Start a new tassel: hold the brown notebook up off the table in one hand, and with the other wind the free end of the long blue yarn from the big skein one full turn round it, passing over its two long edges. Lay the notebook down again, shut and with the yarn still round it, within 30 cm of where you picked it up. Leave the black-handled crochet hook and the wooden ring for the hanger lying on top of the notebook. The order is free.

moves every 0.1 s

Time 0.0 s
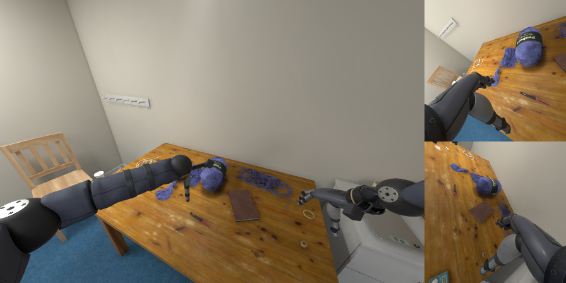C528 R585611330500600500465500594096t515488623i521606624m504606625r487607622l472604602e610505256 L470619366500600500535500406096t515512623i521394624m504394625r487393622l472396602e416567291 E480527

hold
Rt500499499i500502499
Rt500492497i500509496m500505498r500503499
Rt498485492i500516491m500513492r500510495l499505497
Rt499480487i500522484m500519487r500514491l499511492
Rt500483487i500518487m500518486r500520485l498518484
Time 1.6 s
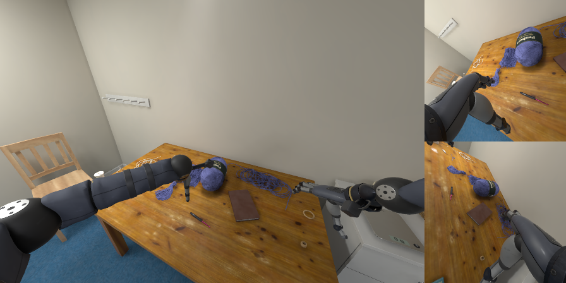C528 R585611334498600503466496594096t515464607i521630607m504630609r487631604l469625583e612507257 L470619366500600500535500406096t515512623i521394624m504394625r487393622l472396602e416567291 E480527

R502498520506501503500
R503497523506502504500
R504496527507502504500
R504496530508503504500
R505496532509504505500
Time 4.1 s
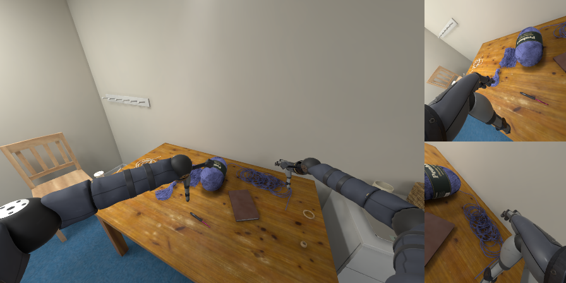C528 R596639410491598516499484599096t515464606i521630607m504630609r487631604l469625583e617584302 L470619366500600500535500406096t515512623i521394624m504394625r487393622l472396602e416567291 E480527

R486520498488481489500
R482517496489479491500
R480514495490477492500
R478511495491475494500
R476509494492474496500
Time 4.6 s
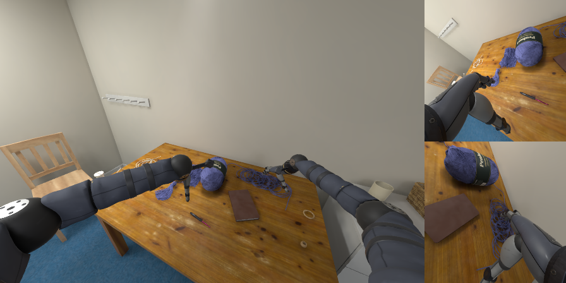C528 R586650407509599494455510589096t515464606i521630607m504630609r487631604l469625583e606590312 L470619366500600500535500406096t515512623i521394624m504394625r487393622l472396602e416567291 E480527

R474507494493474498500
R473504494494474499500
R473502494496474501500
R473500494497474502500
R473498494498475503500
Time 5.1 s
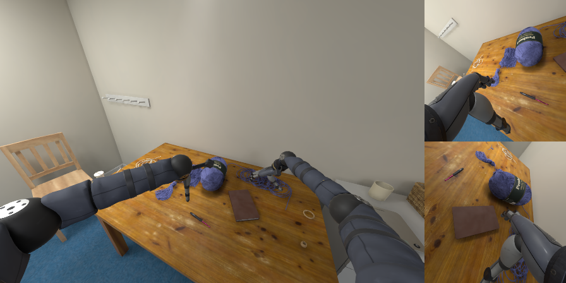C528 R572652404514599490418517555096t515464606i521630607m504630609r487631604l469625583e595592320 L470619366500600500535500406096t515512623i521394624m504394625r487393622l472396602e416567291 E480527

R474497494499476504500
R475497495500477505500
R476496495501479505500
R477495495501481505500
R480495495501483506500
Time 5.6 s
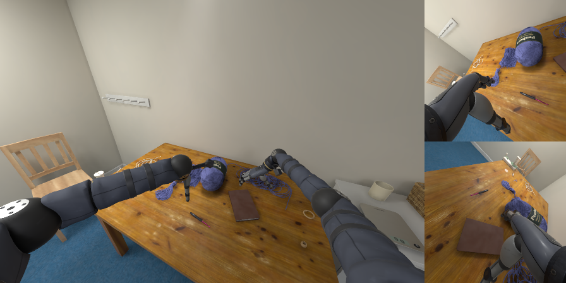C528 R558650401509600495402509517096t515464606i521630607m504630609r487631604l469625583e585592325 L470619366500600500535500406096t515512623i521394624m504394625r487393622l472396602e416567291 E480527

R482494496502485506500
R484495497502487505500
R486496497501488504500
R489496497501490503500
R491497498501493503500
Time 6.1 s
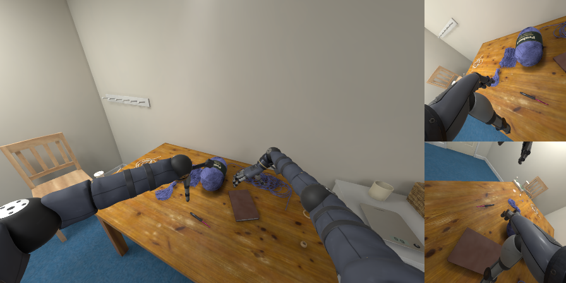C528 R550647399500600499400500492096t515464606i521630607m504630609r487631604l469625583e579591328 L470619366500600500535500406096t515512623i521394624m504394625r487393622l472396602e416567291 E480527

R494498498501496502500
R497498499500498501500
R499499499500499501500
hold
hold
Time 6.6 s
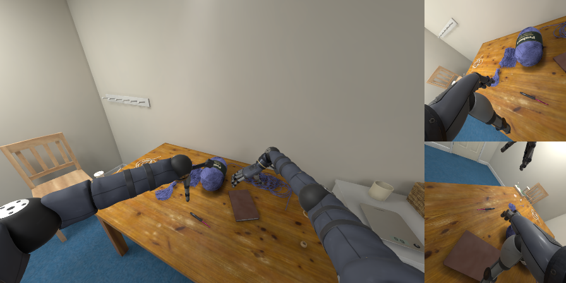C528 R548647398498600500401498488096t515464606i521630607m504630609r487631604l469625583e578591328 L470619366500600500535500406096t515512623i521394624m504394625r487393622l472396602e416567291 E480527

E499501
E490516
E473544
E456574
R500500500 E446590
E449585
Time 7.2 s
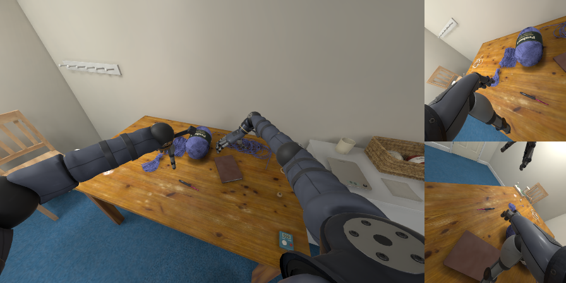C542 R522642404498600499404498473096t515464606i521630607m504630609r487631604l469625583e562586339 L450614361500600500549500413096t515512623i521394624m504394625r487393622l472396602e408562278 E472541

E464559
hold
hold
hold
hold
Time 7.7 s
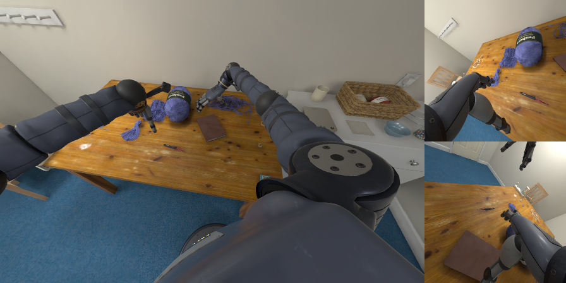C554 R500638407498600499408498461096t515464606i521630607m504630609r487631604l469625583e548582348 L434610355500600500559500419096t515512623i521394624m504394625r487393622l472396602e402558267 E465553

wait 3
R500502500 L500502499
R500508500e500508500 L500508499e500508500
R500515500e500516500 L500515500e500515500
R500521500e500521500 L500521501e500521500
R500525500e498522500 L500525501e500523500
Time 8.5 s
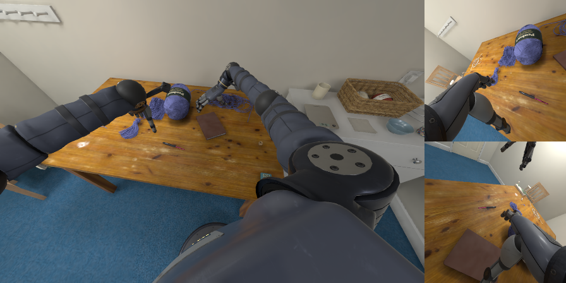C554 R500638407498600499408498461096t515464606i521630607m504630609r487631604l469625583e548582348 L434611355500600500559500419096t515512623i521394624m504394625r487393622l472396602e402559268 E465553

R500526500e497522500 L500526500e500524500
R500522500e499521500 L500522499e500522500
R500520500e501521500 L500520499e500521500
R500521500e501521500 L500520500e500521500
R500522500e500522500 L500522500e500522500
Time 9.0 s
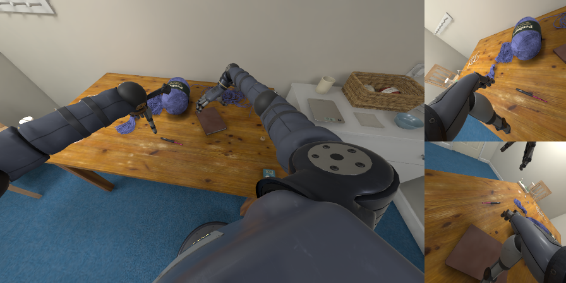C554 R500640407498600499408498461096t515464606i521630607m504630609r487631604l469625583e547582348 L434612355500600500559500419096t515512623i521394624m504394625r487393622l472396602e403559268 E465553

R500521500e500522500 L500521500e500522500
R500520499e500521500 L499521500e500521500
R500518499e500519500 L499519499e500519500
R500518500e500518500 L500518499e500518500
R500519500e500520500 L500518500e500519500
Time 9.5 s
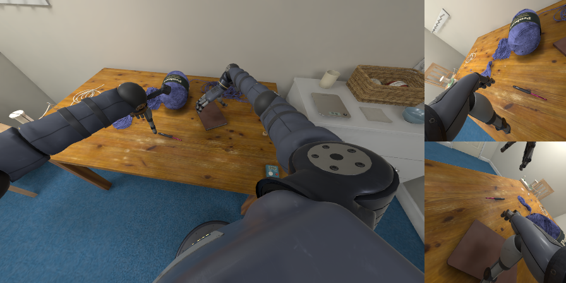C554 R500640407498600499408498461096t515464606i521630607m504630609r487631604l469625583e547582348 L434612355500600500559500420096t515512623i521394624m504394625r487393622l472396602e402559267 E465553

R501518500e502520500 L500517500e500519500
R500513500e503518500 L500513500e500516500
R500505500
hold
hold
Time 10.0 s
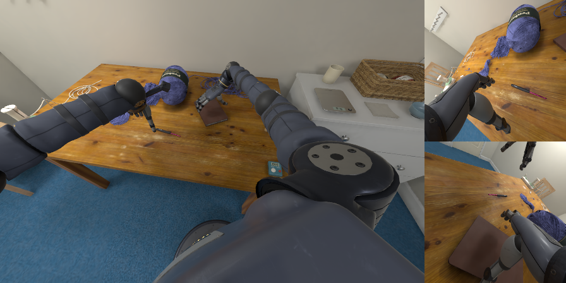C554 R500638407498600499408498461096t515464606i521630607m504630609r487631604l469625583e548582347 L434610355500600500559500419096t515512623i521394624m504394625r487393622l472396602e402558267 E465553

R500501499
hold
R500501500
R501509500
R502519499500500499500
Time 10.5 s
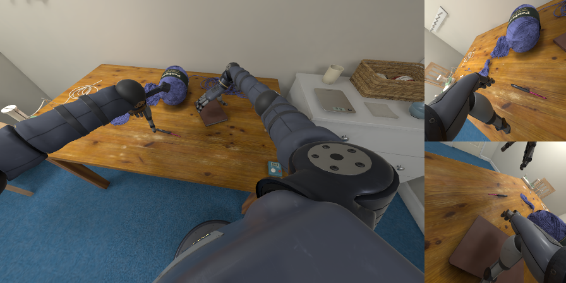C554 R500640407498600499408497461096t515464606i521630607m504630609r487631604l469625583e547582348 L434610355500600500559500419096t515512623i521394624m504394625r487393622l472396602e402558267 E465553

R502523499
R501522500
R500518501
R500513500
R500507500
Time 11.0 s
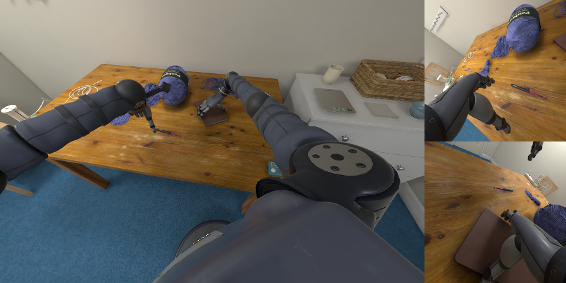C554 R501650407498600499408498461096t515464606i521630607m504630609r487631604l469625583e540583347 L434610355500600500559500419096t515512623i521394624m504394625r487393622l472396602e402558267 E465553

hold
hold
Ri500496503m500497502r500498503l501498503
Ri500488510m500489509r500489509l503491510
Ri500487510m500488510r500488510l503490511
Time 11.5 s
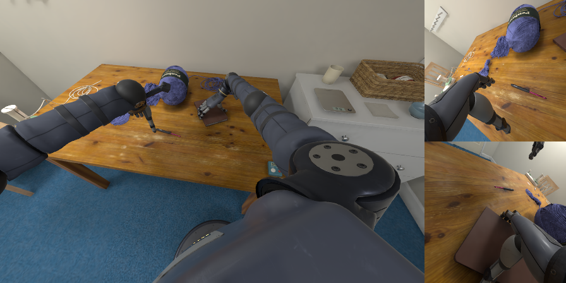C554 R501651407499600499408499461096t515464606i521626610m504627611r487628607l470623586e538582347 L434610355500600500559500419096t515512623i521394624m504394625r487393622l472396602e402558267 E465553

Ri500492506m500488509r500487509l502490510
Rt500506504i500497500m500502497r501500500l500498502
Rt500507505i500499499m500505495r500499500
Rt500510508i500496502m500503497l500499501
Ri500496503m500498501r500501500
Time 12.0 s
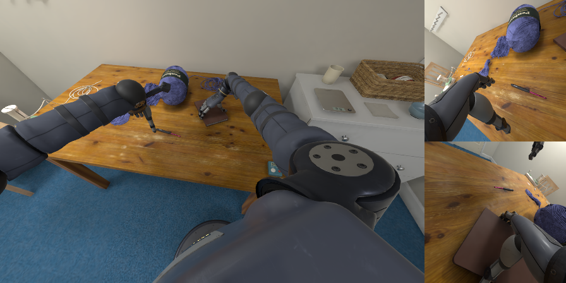C554 R501650407499600499408499461096t515465608i521623613m504623614r488622612l472615594e538582348 L434610355500600500559500419096t515512623i521394624m504394625r487393622l472396602e402558268 E465553

hold
Rt500506504
Ri500494503r500498501
R500503499500501501500r500497501
R500503494
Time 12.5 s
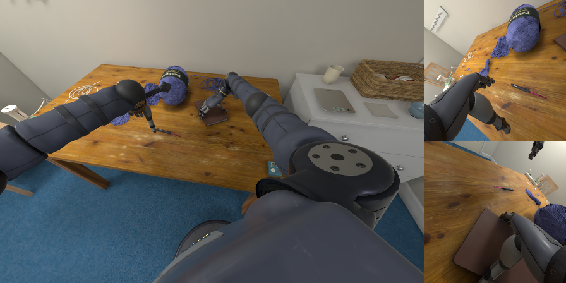C554 R501650407499600500408499462096t515466609i521623613m504622615r488623612l472613596e540583347 L434610355500600500559500419096t515512623i521394624m504394625r487393622l472396602e403559268 E465553

R500502486499502501500
R499502478499504501500t502506504r500500499 L501500500
R499502470499507501500
R498502465499509501500t507506504i500496502r500501500
R497503463499510501500r500501499e547509482
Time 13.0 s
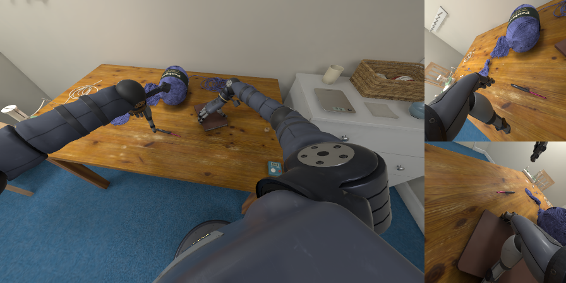C554 R500650394499600500404499472096t512466609i521621614m504621615r487624611l472613596e564593341 L434610355500600500559500419096t515512623i521394624m504394625r487393622l472396602e402558268 E465553

R497503464499510502500
R496503463499510502500t507506504i500498501r500499500
R494503462499510501500t508506504r499500500
R493503462499510501500i500499501m499498501
R493503463498509502500
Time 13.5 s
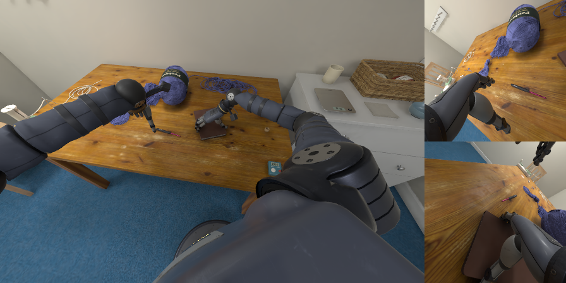C554 R498649376499600501401500489096t514465608i520621614m503621615r486625610l472613596e582592333 L434610355500600500559500419096t515512623i521394624m504394625r487393622l472396602e402558267 E465553

R493503463498509502500r500499500
R492503463499510502500
R491503464499510502500
R490503464499510502500
R489503464499510502500
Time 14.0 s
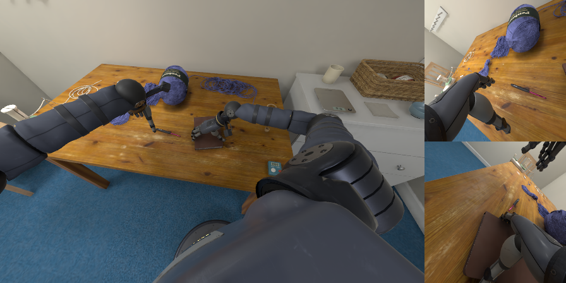C554 R494649358499600501400499506096t515465608i520621614m502622615r486625609l472613596e590590329 L434610355500600500559500419096t515512623i521394624m504394625r487393622l472396602e402558267 E465553

R489503464500510502500
R488503464500510502500
R487503464499509502500
R486503464499509502500
R486503465499510502500
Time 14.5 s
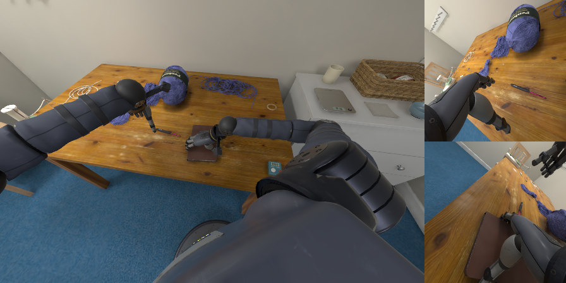C554 R488649340499600501402499522096t514465608i520621614m502622615r486626609l472613596e591594326 L434610355500600500559500419096t515512623i521394624m504394625r487393622l472396602e402558267 E465553

R485503466500510502500
R484503467500510501500i500499500m502498501r501498501
R484503466500510501500
R483503467500510502500
R482502468500510502500
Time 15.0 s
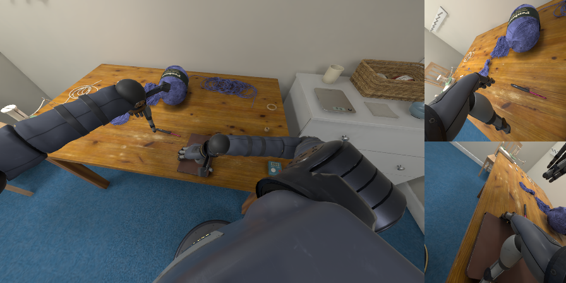C554 R480649324499600500407499538096t515465608i520621614m504622616r487626609l472613596e584608320 L434610355500600500559500419096t515512623i521394624m504394625r487393622l472396602e402558267 E465553

R482502469500510502500
R483503470501510501500
R484503471501508501500
R486502477501507502500t504506504m499498501r500497502
R491502484500505502500
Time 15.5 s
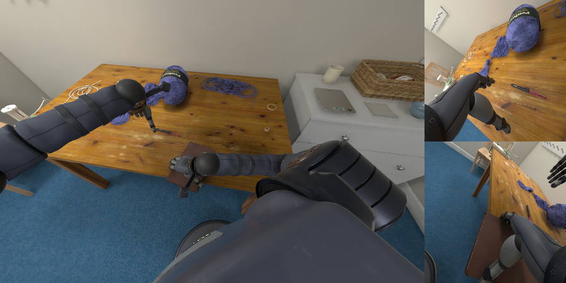C554 R472649310499600501414499550096t517465608i520622614m503622616r486625609l472613596e572622311 L434610355500600500559500419096t515512623i521394624m504394625r487393622l472396602e402558268 E465553

R496503492t501506504i501499501r501497502
hold
Rt498506504m501498500r501497502
Rt498506504
R500500500500500500500t498506504r501496502
Rt498506504m501498501
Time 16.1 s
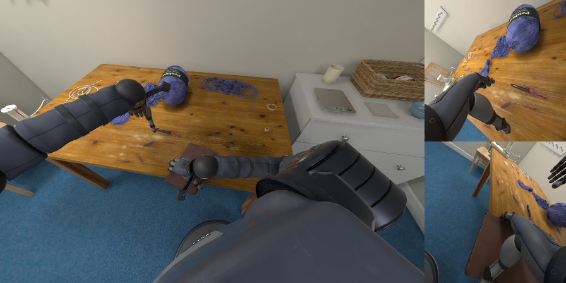C554 R471649309499600500414499552096t517465608i521622614m503622615r487625610l472613596e570623310 L434610355500600500559500419096t515512623i521394624m504394625r487393622l472396602e402558268 E465553

Rm501497501
hold
L500500500
R500500500500500500500t498506504r501496502
Rt498507505
Rt498507505m500496502r501495503
Rt498507505
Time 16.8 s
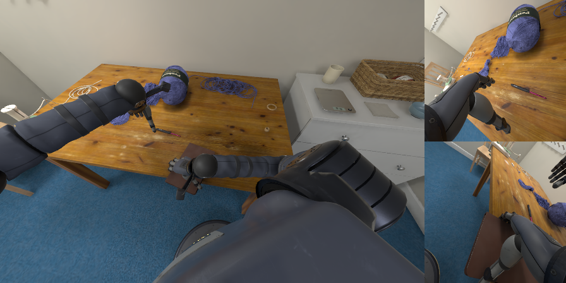C554 R471649309500600499414500552096t515467610i521622614m504622616r488625610l472613596e569623310 L434610355500600500559500419096t515512623i521394624m504394625r487393622l472396602e402558267 E465553

R500501500t499504503m500498501r500497502
R500503500501500502500t500500499i500499500m500499500r500499500
R499504500502501502500t501498497i500501499m500501498r500501499l500501499
Rt501497497i500503498m500502498r500502498l500503498
R500503500501500501500t501498498i500504497m500504497r500504496l500504496
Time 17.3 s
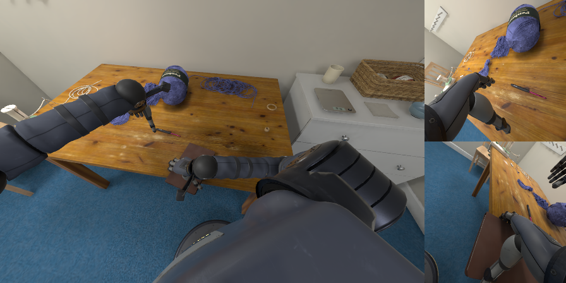C554 R471650309499600500415499552096t515464607i521624613m504624614r487627608l472614595e569624309 L434610355500600500559500419096t515512623i521394624m504394625r487393622l472396602e402558267 E465553

Rt501499499i500507494m500507494r500504496l499507494
R500497499r500503497l498508492
R500485499m500504496l498508491
R500474500
R500471500t499501500
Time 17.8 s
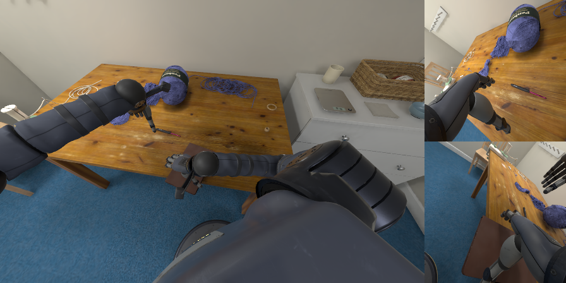C554 R471642309498600501415498552096t516463606i521630607m504630608r487630605l470623586e568623311 L434610355500600500559500419096t515512623i521394624m504394625r487393622l472396602e402558267 E465553

R500477500
R500488500
hold
hold
R502501506500495500500
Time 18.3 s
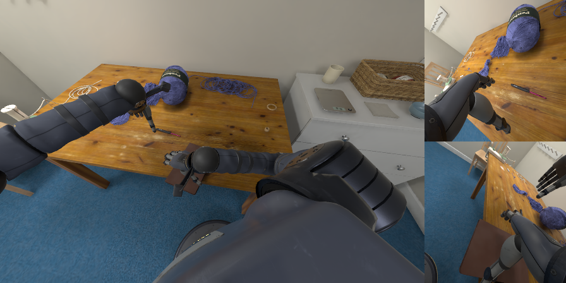C554 R471638309498600501414498551096t515464606i521630607m504630608r487630605l470623585e565623313 L434610355500600500559500419096t515512623i521394624m504394625r487393622l472396602e402558267 E465553

R505502511500490500500
R506503511500490500500
R504503508500492500500
R502501505
hold
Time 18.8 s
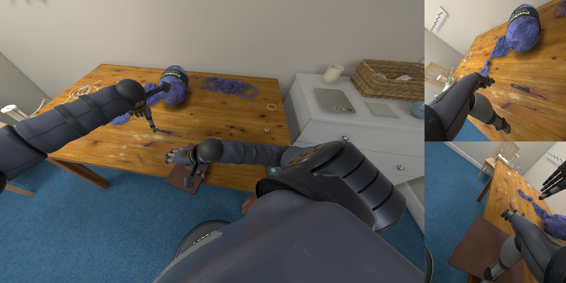C554 R473639314498600501408498539096t515464606i521630607m504630608r487630605l470624585e572617317 L434610355500600500559500419096t515512623i521394624m504394625r487393622l472396602e402558267 E465553

R500500500500499500500
hold
hold
R501510498
R501519496500499500500
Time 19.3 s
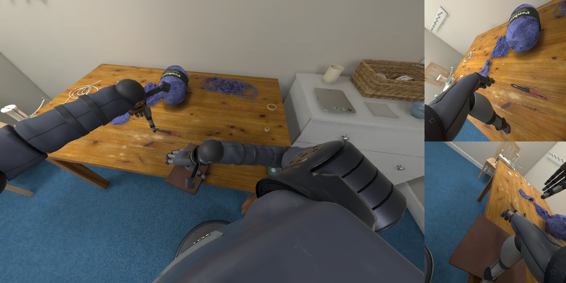C554 R474642313498600501407498538096t515464606i521630607m504630608r487630605l470624585e573617316 L434610355500600500559500419096t515512623i521394624m504394625r487393622l472396602e402558267 E465553

R501521497
R501518499
R500514499
R500510500
R500505500
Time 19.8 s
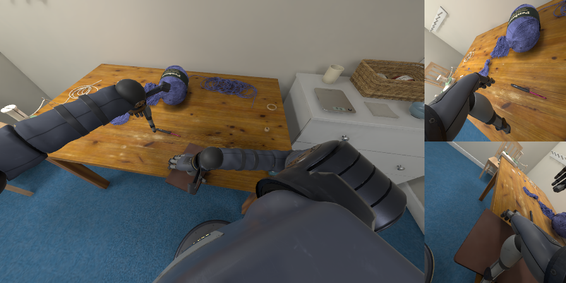C554 R474649313498600501407498537096t515464606i521630607m504630608r487630605l470624585e576618313 L434610355500600500559500419096t515512623i521394624m504394625r487393622l472396602e402558267 E465553

R500502500
hold
hold
Rt500503504i500496504m500496504r500496504l501496505
Rt500511510i500488510m500488510r500488510l502489511
Rt501509509i500488510m500488510l502489511
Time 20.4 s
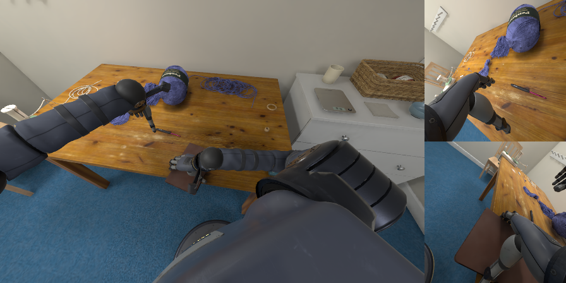C554 R474650313498600501407498537096t515466610i521625612m504624614r487624611l471617592e576619313 L434610355500600500559500419096t515512623i521394624m504394625r487393622l472396602e402558268 E465553

Rt500500499i500492506m500490507r500491507l501496503
Rt500503501i500497500m500501497r500498501
Rt500504502m500503496r500497501
Rt500511508i500495502m500500499l500498502
Ri500496503m500497502r501500500
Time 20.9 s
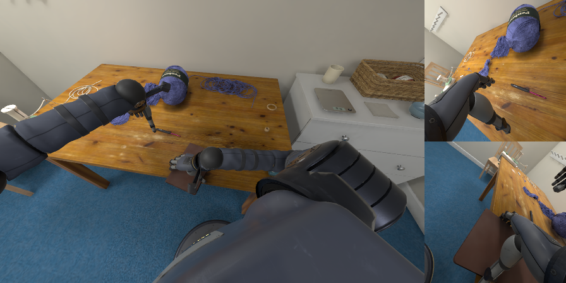C554 R474649313498600501407498537096t515467610i521623613m504623615r487622612l472614594e576619313 L434610355500600500559500419096t515512623i521394624m504394625r487393622l472396602e402558268 E465553

Rt499508505
Ri500495503
Rr500498501
hold
R498502498501503501500
R497503496500506501500
R496503493500508500500
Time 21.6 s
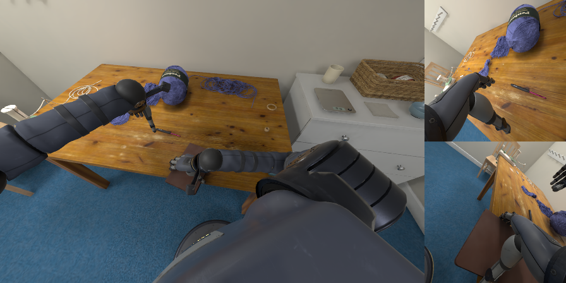C554 R473649312498600501409498541096t512468611i521623614m504622616r488623612l472613596e574620312 L434610355500600500559500419096t515512623i521394624m504394625r487393622l472396602e402558268 E465553

R495503492500509500500t505507504
R495503492500508501500
R496502494500506501500
R498502496t504508505i499496502r499499500
R500503498
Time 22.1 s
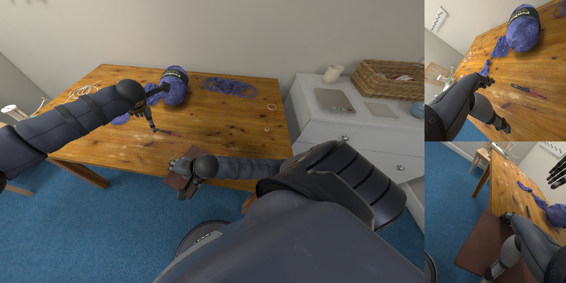C554 R471649309498600501414498551096t514467610i521622614m504622616r487623612l472613596e570625307 L434610355500600500559500419096t515512623i521394624m504394625r487393622l472396602e402558268 E465553

hold
hold
R500500500500500500500
Ri500496502m500497501r501500500
hold
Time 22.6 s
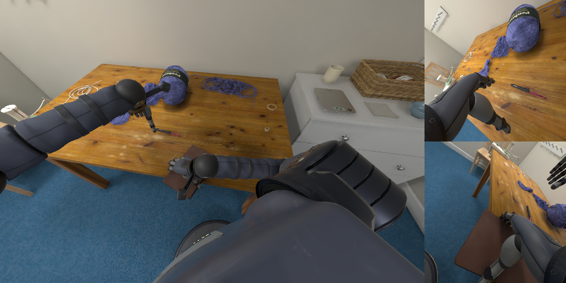C554 R471649309499600500414499551096t516468611i521623614m504622616r487623611l472613596e570624308 L434610355500600500559500419096t515512623i521394624m504394625r487393622l472396602e402558267 E465553

hold
R500500500500500500500
Rt500506504r500499500
hold
Rt499506504m500496501r500498501
hold
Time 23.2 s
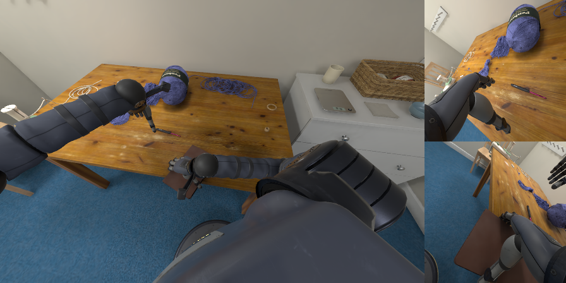C554 R472649309499600500414499551096t516471613i521623613m504622615r487623611l472613596e570624308 L434610355500600500559500419096t515512623i521394624m504394625r487393622l472396602e402558267 E465553

R499502499501501501500t499501501i500498501m500498501r500499500
R499503499t500498499i500499500m500499500r500499500
R499504499501501501500t500497497i500501499m500501499r500501499l500502499
Rt501496496i500502498m500502498r500503498l500503497
Rt501496495i500504497m500504496r500504496l500504496
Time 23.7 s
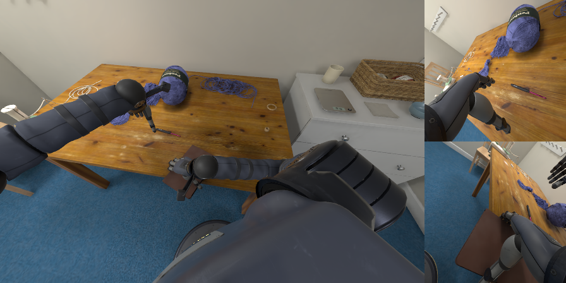C554 R471650309499600501414499552096t515466609i521625612m504624614r487625610l472614595e570625307 L434610355500600500559500419096t515512623i521394624m504394625r487393622l472396602e402558267 E465553

Ri500506495m500507494r500506494l499506494
R500492499t500498497i500504496l498509491
R500479499l498508492
R500472500t500500499
R500472500t500500501
